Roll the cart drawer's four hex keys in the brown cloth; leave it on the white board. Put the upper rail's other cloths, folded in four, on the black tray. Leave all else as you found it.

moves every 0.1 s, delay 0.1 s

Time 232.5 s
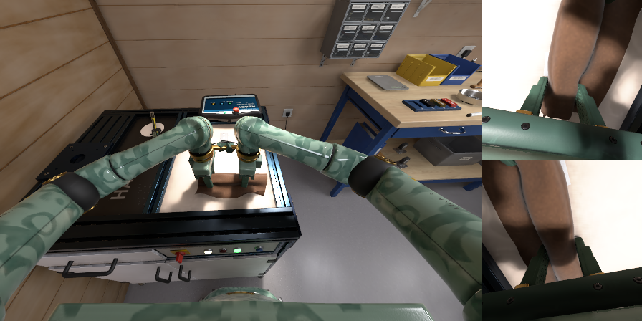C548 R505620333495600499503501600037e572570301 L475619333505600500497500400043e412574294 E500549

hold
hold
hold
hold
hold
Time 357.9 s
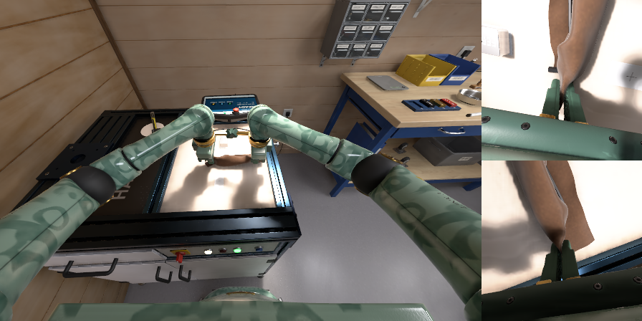C548 R516618354500599516503484599004e573568301 L473618355501599516497516401008e420573297 E500549

L500500499498500500500
hold
hold
hold
R500501501497500500510 L499500501497500500500
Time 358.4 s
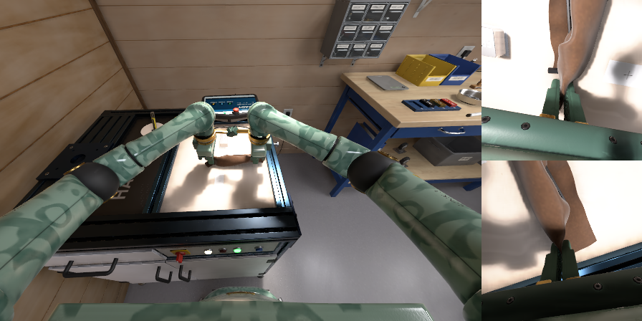C548 R516618354500599511503489599004e572567302 L473618355500599511497511401008e421572298 E500549

R500501503494500500500 L499500502495500500506
R500499504494500500500 L500500503494500501500
R500498503495500500506 L501499502494500500508
R500498503495500500500 L501498502494500500500
R500498503494500500509 L501498502495500500508
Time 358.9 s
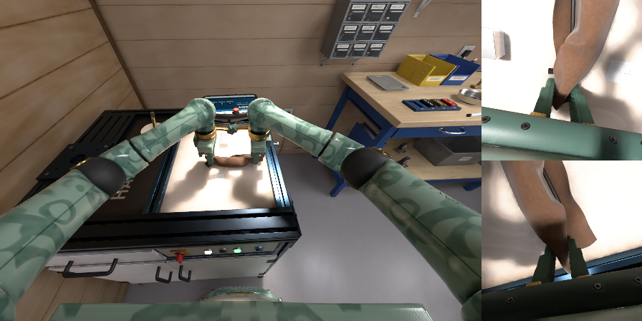C548 R516618355500600502503498600020e567565303 L473618356500600502497502400022e425570300 E500549

R500499504496500500500 L500499503496500500500
R500500505498500500509 L500499504497500500509
R500499505 L500499504
R501499505499500500509 L500499504499500500508
R500499505498500500500 L500499505499500500500
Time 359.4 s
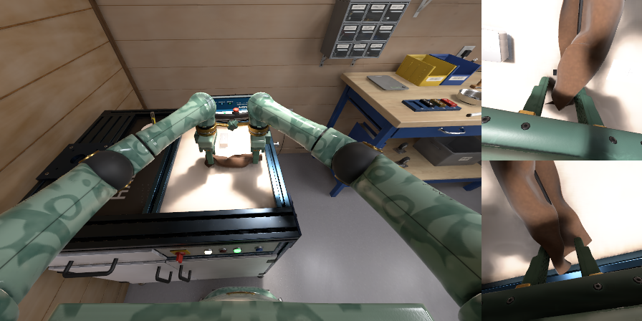C548 R516618357500600495503505600038e562563304 L473618358500600494497494400039e430567302 E500549

R500499506498501500509 L500499505499500500509
R500499506 L500499505499500501500
R500499505499500500500 L501499504498500501500
hold
hold
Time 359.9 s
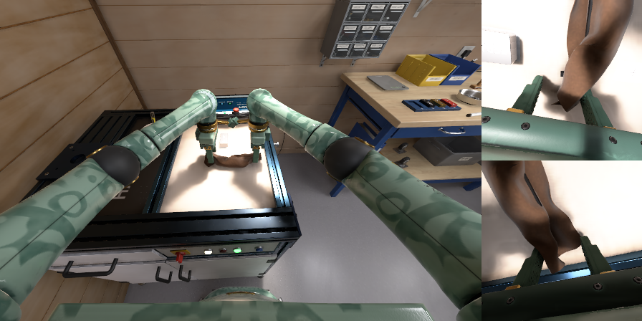C548 R516618361500600491503509600056e556560305 L473617361499600491497491400056e435564304 E500549

hold
hold
hold
hold
hold
R500493499 L500493500
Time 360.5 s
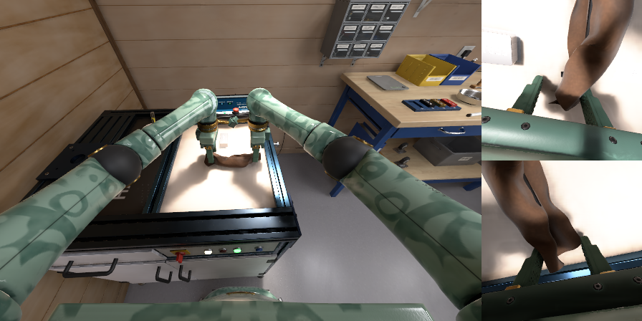C548 R516618361500600491503509600056e556560305 L474617361499600491497491400056e435564304 E500549

R500486499 L500486499
R500483499 L501483498
R499483499500500500505 L501484498500500500504
R499483499 L501484499
R500483499500500500505 L500483500500500500505
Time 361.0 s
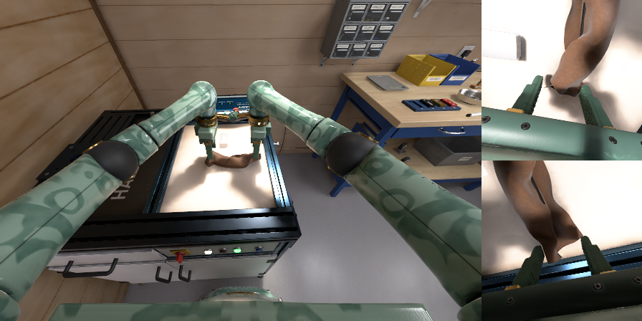C548 R516611361500600491503509600061e557558306 L474611360499600491497491400060e434562305 E500549

R500483498 L500483500
R500482499500500500504 L500483499500500500505
R500482499 L500482499
R500484499 L499484499
R500490499 L500490500
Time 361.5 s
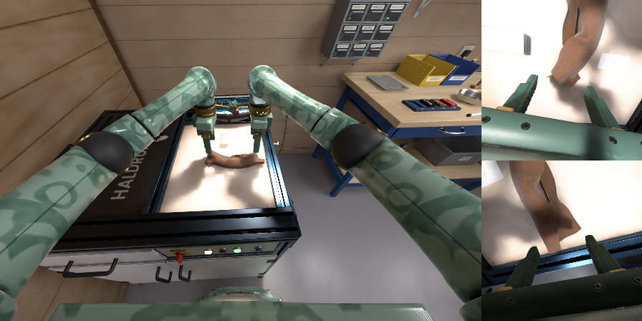C548 R515602360499600492503508600070e559553307 L474602360499600491497491400070e433557306 E500549

hold
hold
hold
R500503497500500500485 L495504500501500500485
R499506493501500500470 L491509502502500500470
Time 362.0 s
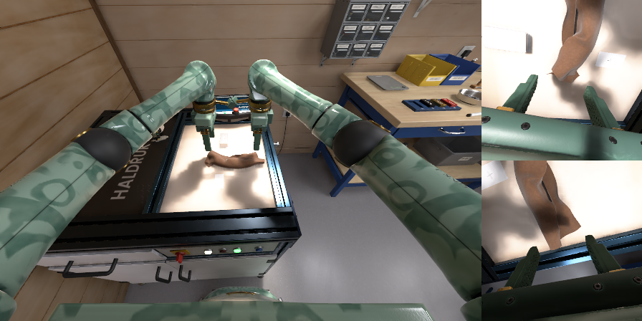C548 R515599360500600492503508600070e559552307 L474599360499600491497491400070e433556306 E500549

R498508492502500500500 L489511502502500499500
R498507492503500500486 L489511502502500500485
R499507492 L489511502503500500500
R499507492502500500485 L489510503503500500485
R498507492502500500500 L489510503502500500500
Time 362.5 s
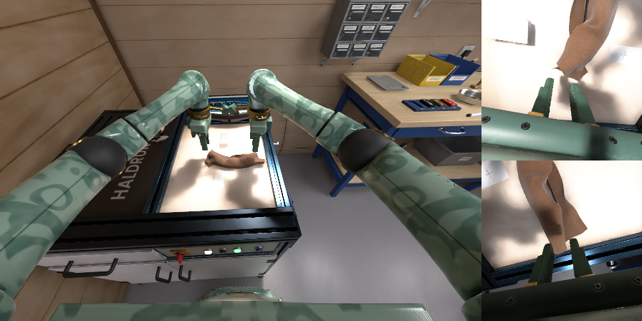C548 R515603357500600495503505600026e563557306 L468605362500600495497495400025e428560305 E500549

R498507492502500500497 L490512502502500500497
R498508493502500500500 L494514501502500500500
R499509493501500500495 L498517500502500500495
R499510493501500500500 L500517499
R499509493 L500516499501500500500
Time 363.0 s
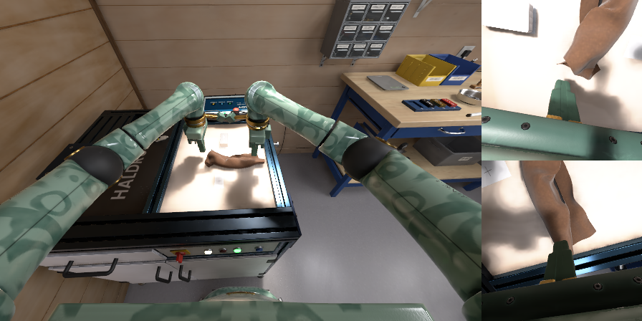C548 R514608353500600499503501600000e567561305 L464613363500600499497499400000e426565303 E500549

R499505495 L500510500
hold
hold
hold
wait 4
L501501499
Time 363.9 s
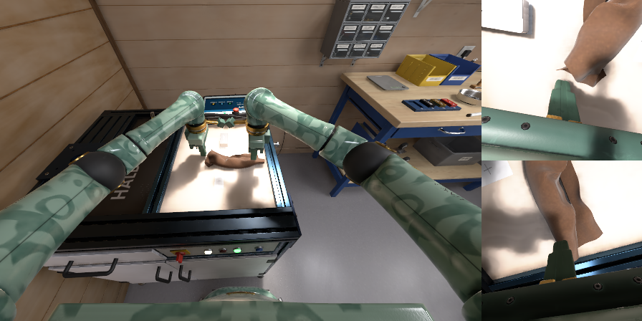C548 R513611351500600500503500600000e568563304 L464618363500600500497500400000e426567302 E500549

L503502499
L504502500
L504502500
L504502500
L504503499
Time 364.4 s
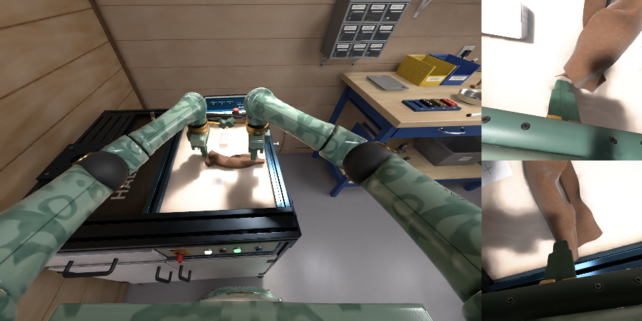C548 R513611351500600500503500600000e568563304 L466619363500600500497500400000e427567302 E500549

L504502499
L505500499
L505499499
L505499498
L505499498
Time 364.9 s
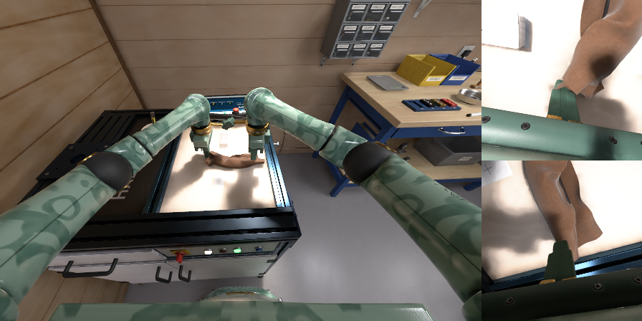C548 R513611351500600500503500600000e568563304 L468620363500600500497500400000e429568302 E500549

L505499499
L505499499
L505500498
L505500498
L505499499
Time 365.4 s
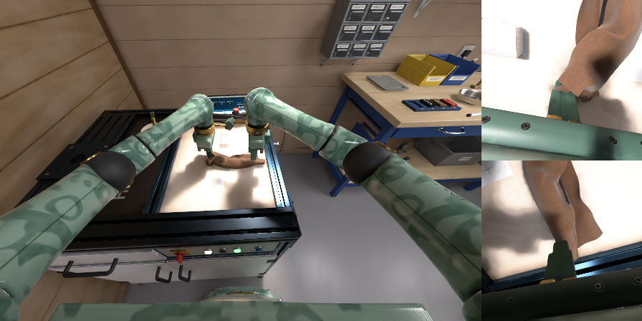C548 R513611351500600500503500600000e568563304 L471620362500600500497500400000e430568302 E500549

L504499499
L505499498
L505500498
L505500499
hold
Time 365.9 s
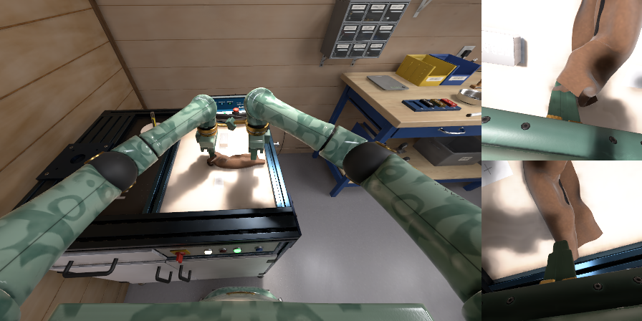C548 R513611351500600500503500600000e568563304 L474620362500600500497500400000e432568302 E500549

hold
hold
L496499500
L493499500
L492499500
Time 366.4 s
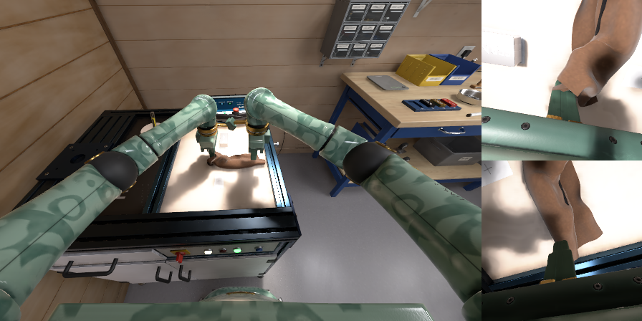C548 R513611351500600500503500600000e568563304 L473620362500600500497500400000e432568302 E500549

L491499500
L491499501
L491500501
L492500500
L493497500500500500519
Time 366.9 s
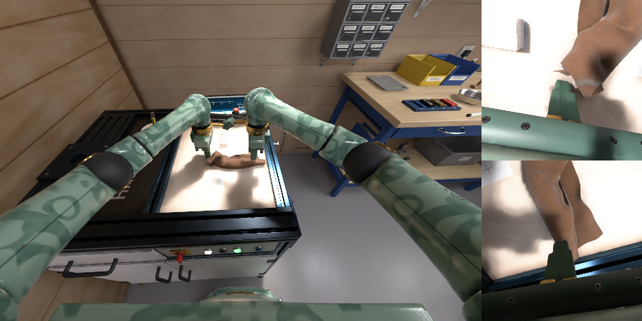C548 R513611351500600500503500600000e568563304 L468620363500600500497500400000e429568302 E500549

L496487499
L499478497500500500528
L501474495
L502473495500500500519
L502473496
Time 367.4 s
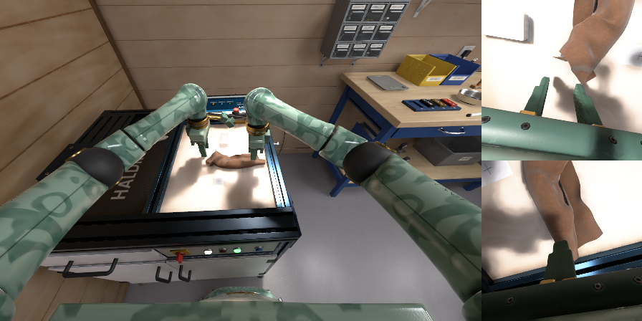C548 R513611351500600500503500600000e568563304 L467612362500600500497500400037e425565302 E500549

L501475496
L500484498
L500494499
hold
hold
R500505499
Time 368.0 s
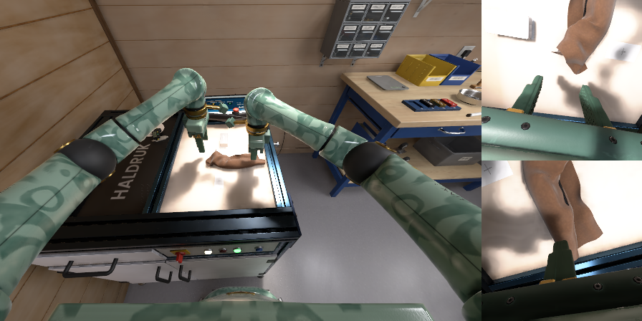C548 R513611351500600500503500600000e568563304 L468602360500600500497500400056e424560304 E500549

R500511499
R500514500
R500513500
R500509499
R500505499
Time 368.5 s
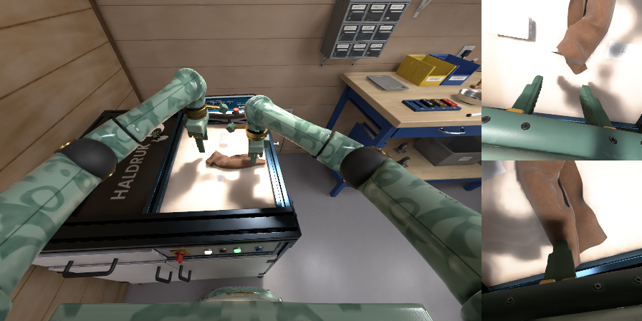C548 R513616351500600499503501600000e567566303 L468602360500600500497500400056e424560304 E500549

R500504499
R500503500
R500502500
hold
hold
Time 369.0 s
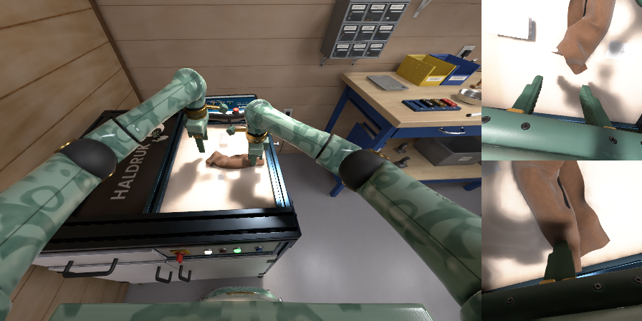C548 R513618351500600499503501600000e567567303 L468602360500600500497500400056e424560304 E500549

hold
R500500500
R500500501
R500500502
R500500503
R500500504
R500500505
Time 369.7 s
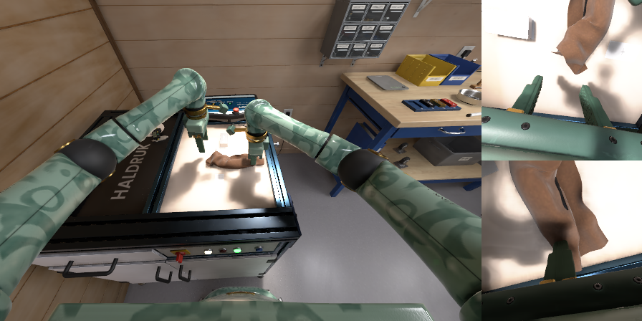C548 R513619352500600499503501600000e566567303 L468602360500600500497500400056e424560304 E500549

R500500506
R500499506
R501499506501500500500
R501500506
R500500506
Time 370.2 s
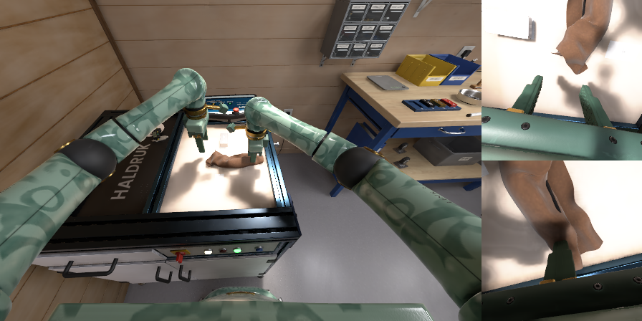C548 R513619355500600499503501600000e564566303 L468602360500600500497500400056e424560304 E500549

R500499505
R500499503
hold
hold
hold
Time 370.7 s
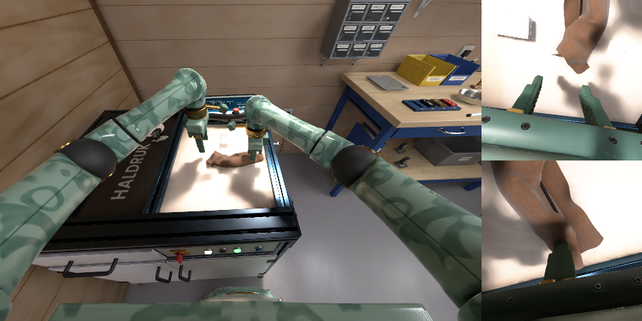C548 R514619358500600500503500600000e562565304 L468602360500600500497500400056e424560304 E500549

R500500499
R500501497
R500500494
R500500492
R500500492
R500500492
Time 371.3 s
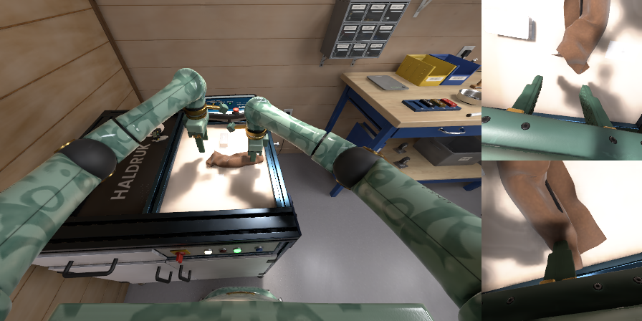C548 R514619356500600500503500600000e564566303 L468602360500600500497500400056e424560304 E500549

R500500492
R500500492
R500500493
R500500493
R499500492
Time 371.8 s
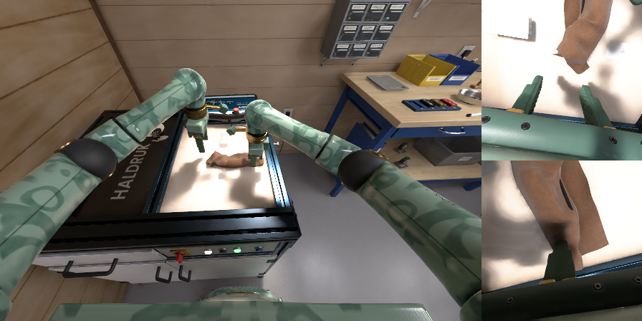C548 R514619352500600500503500600000e567567302 L468602360500600500497500400056e424560304 E500549

R499499492
R500499493
R500500493
R500500493
R500499495
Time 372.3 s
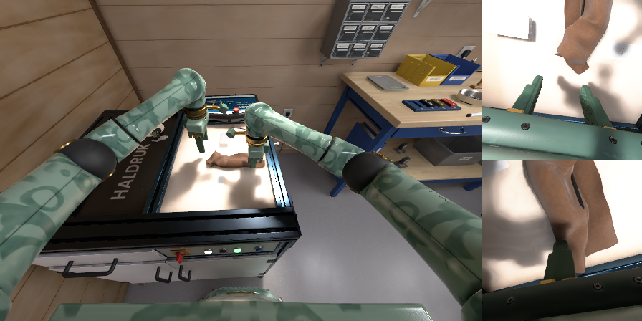C548 R513619348500600500503500600000e569568302 L468602360500600500497500400056e424560304 E500549

hold
hold
hold
R500495499502500500510
R500491498504500500500
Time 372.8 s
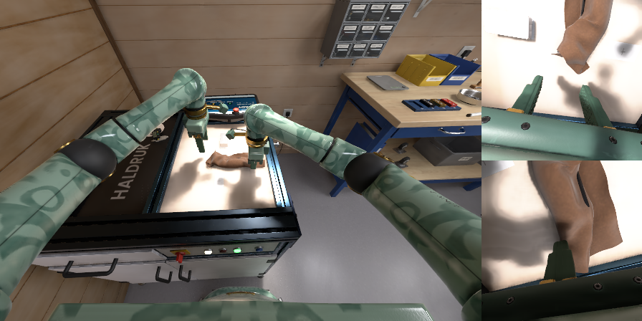C548 R513619347500600500503500600000e570568302 L468602360500600500497500400056e424560304 E500549

R500489498504500500500
R499489499504500500515
R493488501507500500500
R486488502510500499515
R483489502511500499500
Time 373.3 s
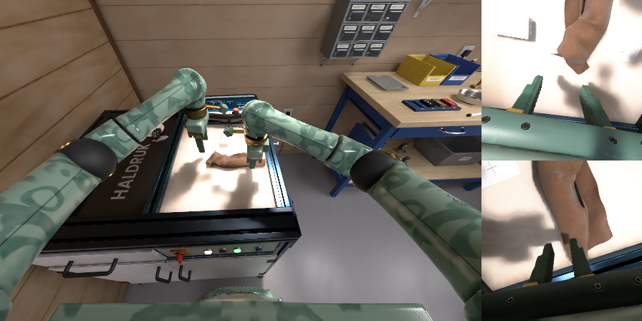C548 R511613347500599512503488599039e572567302 L468602360500600500497500400056e424560304 E500549

R484489502511500500500
R490493501
R497497500502499500500
hold
hold
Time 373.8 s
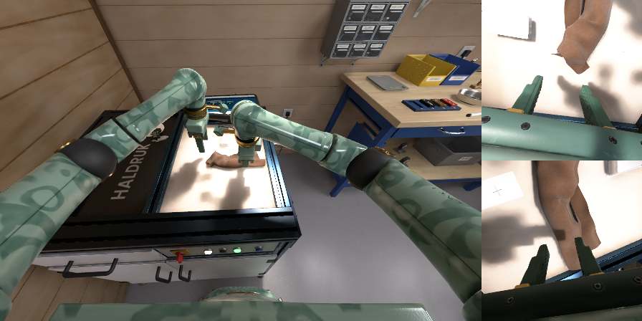C548 R506609348501597524503476597040e570566303 L468602360500600500497500400056e424560304 E500549

R498505501499500500496
R496511503498500500492
R495512503498500500500
R495511503498500500500
R497508502
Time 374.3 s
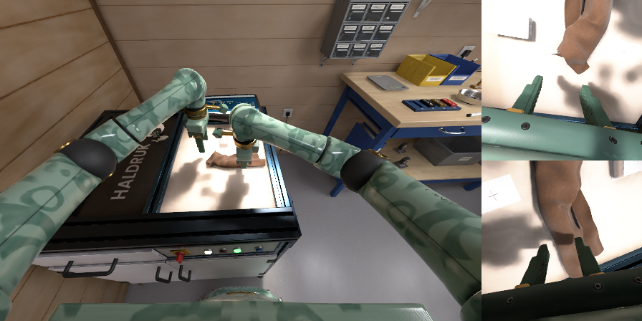C548 R504614349501598521503479598040e567567302 L468602360500600500497500400056e424560304 E500549

R499505500
R500504499
R501503499
R501503500
R500503500
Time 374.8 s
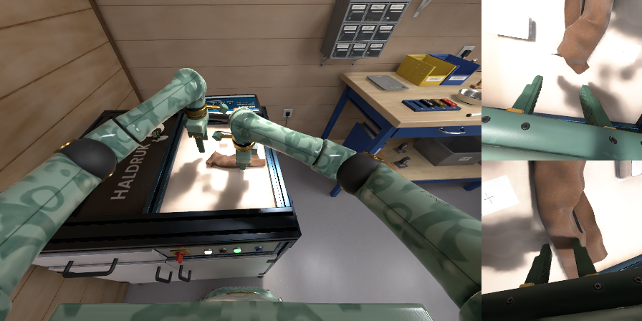C548 R504616350501598521502479598032e566569302 L468602360500600500497500400056e424560304 E500549

R499502499
hold
hold
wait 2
R501500500
R501501500
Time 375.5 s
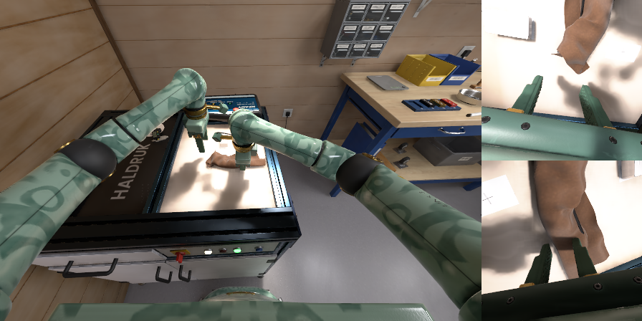C548 R504617350501598521502479598032e566569302 L468602360500600500497500400056e424560304 E500549

R500502499
hold
hold
R500500500
hold
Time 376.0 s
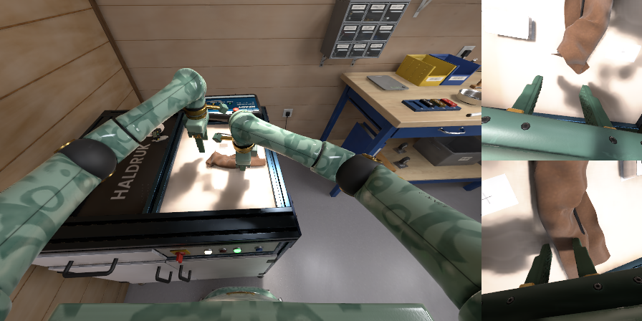C548 R504618350501598521502479598032e566569302 L468602360500600500497500400056e424560304 E500549

hold
hold
R500500499
R500501499
hold
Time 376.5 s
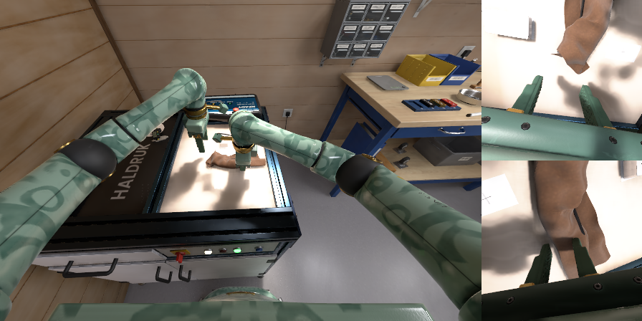C548 R504618350501598521502479598032e566569302 L468602360500600500497500400056e424560304 E500549

R500501500
hold
hold
hold
R500500499500500500496
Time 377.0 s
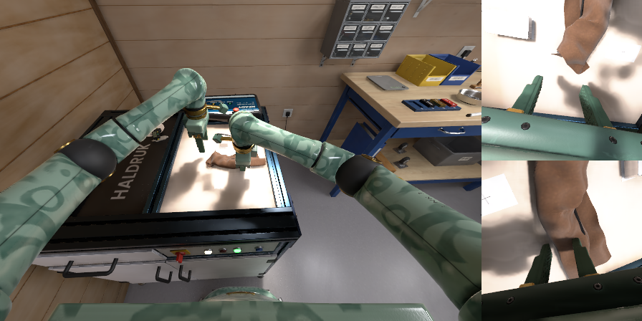C548 R504619350501598521502479598032e566570301 L468602360500600500497500400056e424560304 E500549

hold
hold
R500500499500500500496
hold
R500500499500500500496
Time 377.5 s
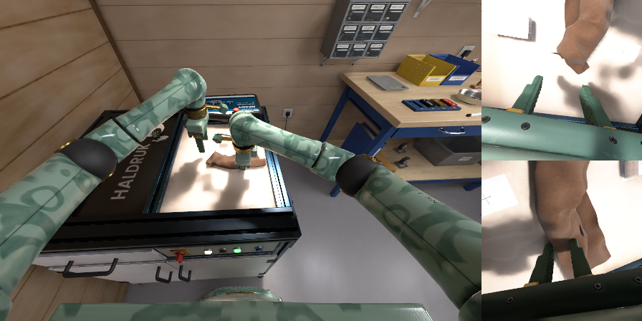C548 R504619349501598521502479598024e566570301 L468602360500600500497500400056e424560304 E500549

hold
hold
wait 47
R500500499500500500496
hold
hold
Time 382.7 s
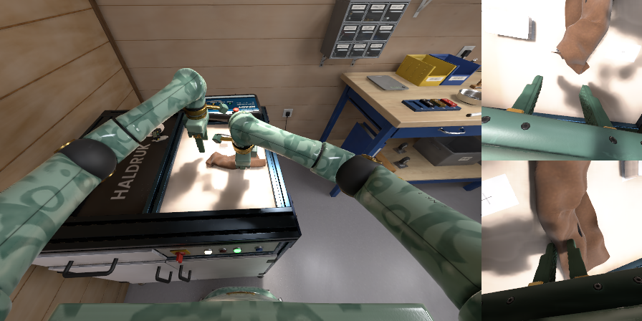C548 R503619349501598521502479598017e566570301 L468602360500600500497500400056e424560304 E500549

R501501500
R501501500499500500496
hold
R500501499
R500501499500500500496
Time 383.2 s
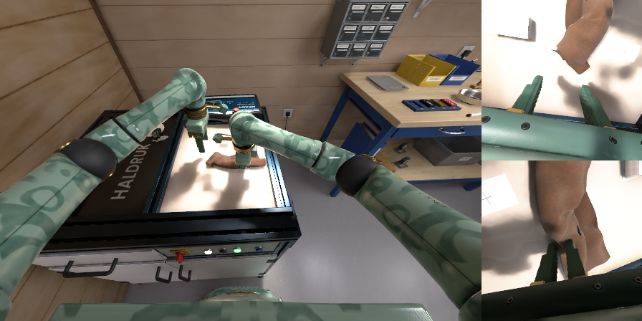C548 R504619349501598520502479598014e566570302 L468602360500600500497500400056e424560304 E500549

hold
hold
hold
hold
R501501499500500500497
R501501499500500500508
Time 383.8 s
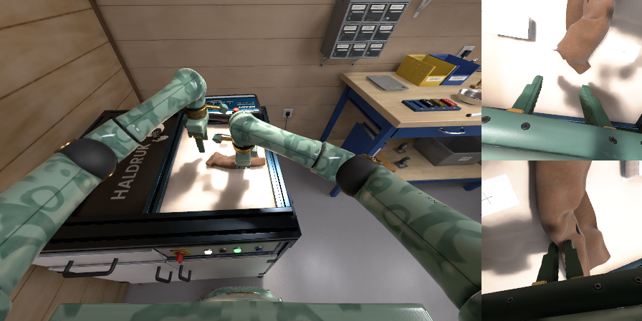C548 R503619349501598521502479598011e566570301 L468602360500600500497500400056e424560304 E500549

hold
R500501500500500500497
hold
hold
hold
